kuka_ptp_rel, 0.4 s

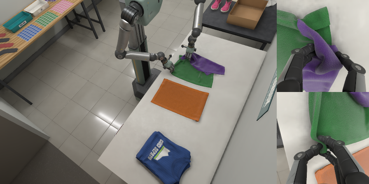R joints -19 25 -29 110 -14 -53 49, 361 -107 841, 37 24 -89, 92 0 39, 0, tips 0 -9 143, 23 -4 145, 0 9 149, -23 -7 141. L joints 68 22 -115 86 -56 -18 64, 436 124 845, -1 2 -100, -2 100 2, 47, tips 0 44 143, 23 -14 145, 0 -21 145, -23 -39 145. Torso joints 939. Base. Camera 885 -1110 2266, -40 37 -84, 82 56 -14

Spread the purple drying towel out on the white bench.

R: GRIP(0.0)
L: GRIP(72.2)
L: SET_thumb({thumb_x 0.0, thumb_y 0.0, thumb_z 2.8})
L: SET_index({index_x 0.0, index_y -25.2, index_z 1.0})
L: SET_middle({middle_x 0.0, middle_y -15.8, middle_z 0.8})
L: SET_ring({ring_x 0.0, ring_y -7.7, ring_z 0.5})
